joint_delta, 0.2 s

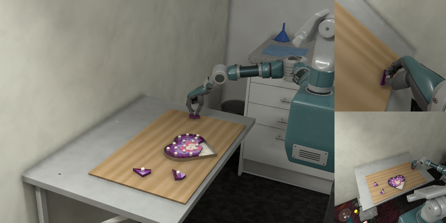R joints 82 68 -94 85 77 -44 17, 593 -384 42, 0 -1 -100, 100 8 0, 5, tips 15 37 125, 24 56 126, 6 57 126, -9 40 58, -21 40 53. Torso joints 630. Base. Camera -103 1299 849, 41 -82 -41, -89 -45 2

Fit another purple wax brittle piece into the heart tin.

R514507513511525478463495t501509497i499496498m500494498r500501498l500501499 B500500500
